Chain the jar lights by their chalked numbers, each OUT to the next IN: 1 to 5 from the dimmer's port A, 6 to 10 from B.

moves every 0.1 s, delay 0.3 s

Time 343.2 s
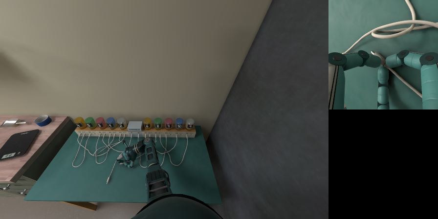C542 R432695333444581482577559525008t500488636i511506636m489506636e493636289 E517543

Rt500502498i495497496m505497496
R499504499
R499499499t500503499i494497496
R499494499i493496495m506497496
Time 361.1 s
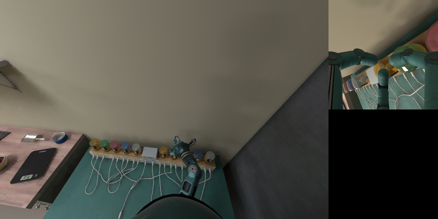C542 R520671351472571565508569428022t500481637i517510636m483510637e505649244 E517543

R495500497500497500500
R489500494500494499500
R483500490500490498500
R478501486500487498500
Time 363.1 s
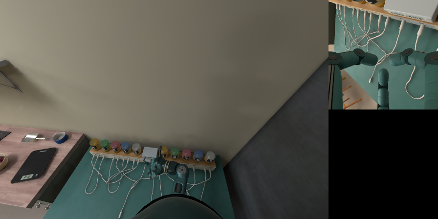C542 R474683320437575519570566472022t500481637i517510636m483510637e504648241 E517543

R477514479500481499500
R478514480501481499500
R479514480501481499500
R480513479501481499500
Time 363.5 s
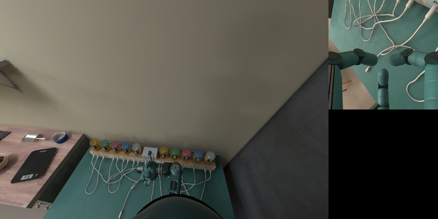C542 R464689311435576502576565493022t500481637i517510636m483510637e505649244 E517543

R480513479501481500500
R481513480501481500500
R482514480500481499500
R482514480500481499500
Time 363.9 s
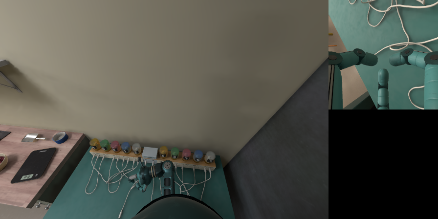C542 R456695301438577486576563516022t500481637i517510636m483510637e505648248 E517543

R483514479501481499500
R484513480501481500500
R485514480501481500500
R486515481501481499500
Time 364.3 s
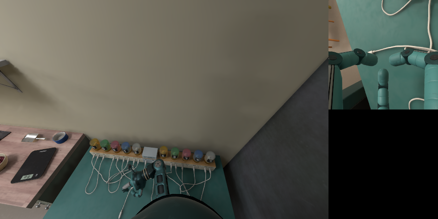C542 R448701292445578470569562536022t500481637i517510636m483510637e503648254 E517543

R488515482501481499500
R489515484501481499500
R492513486501484499500
R494510488501487499500
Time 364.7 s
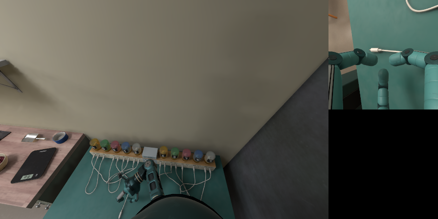C542 R442707284456579458557561555022t500481637i517510636m483510637e498646262 E517543

R496508491501490499500
R498505494501493499500
R499502498
R500501499500499500500
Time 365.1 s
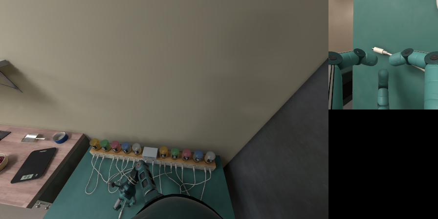C542 R439712278467580451544559567022t500481637i517510636m483510637e493644267 E517543

hold
R500500500
R499501499
R497506494500499500500
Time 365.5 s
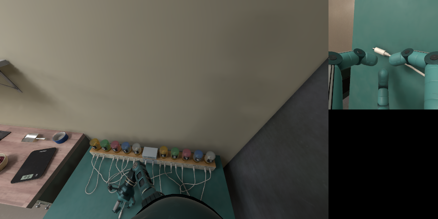C542 R439713277470581450541559570022t500481637i517510636m483510637e492644268 E517543

R495511488500497500500
R495514486500497500500
R496515488500497500500
R497513494
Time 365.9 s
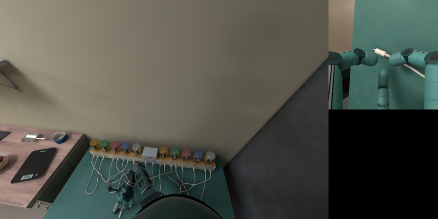C542 R438716274471581449540559570022t500481637i517510636m483510637e490644269 E517543

R498511498
R500509500
R501509500
hold
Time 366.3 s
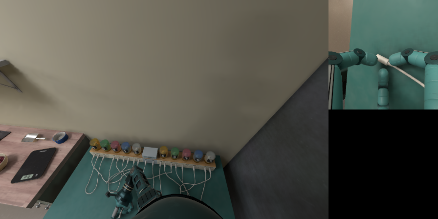C542 R436721271472581448538559571022t500481637i517510636m483510637e487642272 E517543

R500505500t500503500i499499501m502499500
Rt500505500i497498501m504498500
Rt500505500
Rt500504500i497498501m503498501
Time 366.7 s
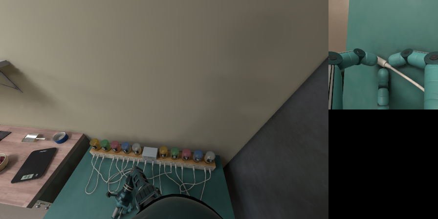C542 R436723272472581449538558572019t500482637i516509636m485509636e485641275 E517543

Rt500504500i497498501m503498501
Rt500504500i497498501m503498501
Rt500505500i496498501m503498501
Rt500503498i496498497m504498498
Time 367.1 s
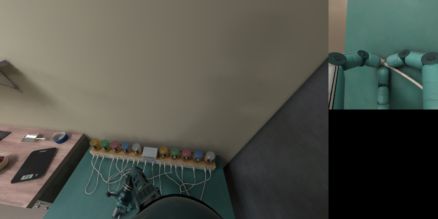C542 R436723272472581449538558572010t500488637i512507636m489507636e485641274 E517543

R501503497i496498496m504498497
R501499497t500501499i496498496
R501493497i495497496
R501486497m504498496
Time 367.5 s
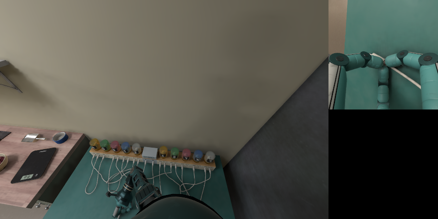C542 R436723272472581449538558572006t500491635i511506636m490506636e485641274 E517543

R501482499t500503498i495497496m505497496
R501478499i494497496m506497496
R500477500t500503499m507496496
R500484500t500503499i493496495m507496495
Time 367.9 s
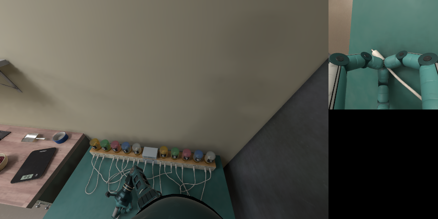C542 R437718271473581448538558572003t500492634i510506635m491505635e489644268 E517543

Rt500503499i492495495m508495495
Rt500504498i491495494m509495493
Rt500504498i490494493m510494493
R500500501t500505497i489494492m511494492
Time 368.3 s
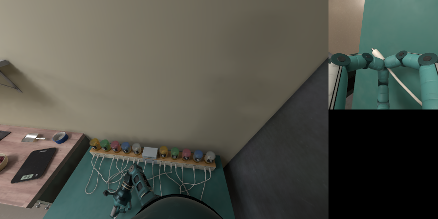C542 R437711271472581448538559571002t500494633i510506636m491505636e492645264 E517543

R502499503500502501500m512493491
R505497506499506501500t500506496i488493490m512493490
R510494509499510501500i487493490m513492489
R513492513499513502500t500507496i486492489
